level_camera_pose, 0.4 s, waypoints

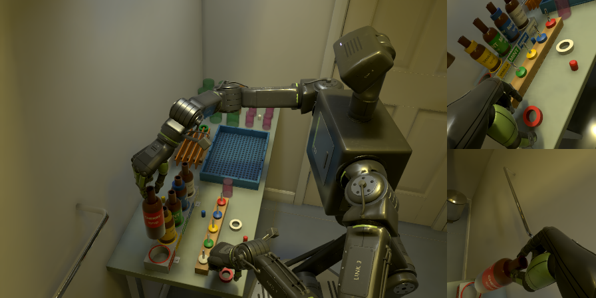R -177 708 673, -15 98 -13, -70 -20 -69, 10, tips 16 27 124, 16 60 126, 7 45 63, -11 43 56, -22 41 51. L 28 975 620, 1 100 0, 72 -1 -70, 40, tips 15 -9 124, 15 -84 126, 6 -43 74, -10 -40 66, -21 -39 59. Base. Camera 1021, 1 64 77, 100 -2 0
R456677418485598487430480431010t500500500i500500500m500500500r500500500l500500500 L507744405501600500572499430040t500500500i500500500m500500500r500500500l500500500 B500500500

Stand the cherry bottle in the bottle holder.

R455701417486598486431480431000t500518495i503483494r500499500l501500501 L507744405501600499572499430040r500500499l500499499
